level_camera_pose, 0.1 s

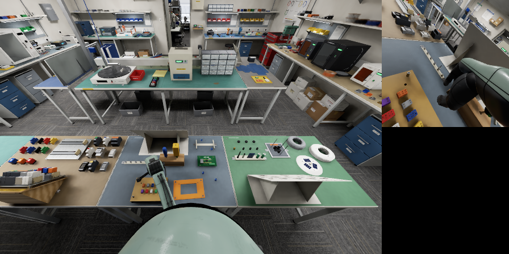R -261 830 413, -2 100 2, -49 -3 87, 19, tips 20 30 149, 20 83 150, 8 52 89, -14 48 80. Base. Head 0 45. Camera 933, 0 71 71, 100 0 0
R435708353498600502451497587019t500500500i500500500m500500500r500500500 B500500500 E500500

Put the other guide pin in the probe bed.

R427707362499600502466497594018i501500500m500500501
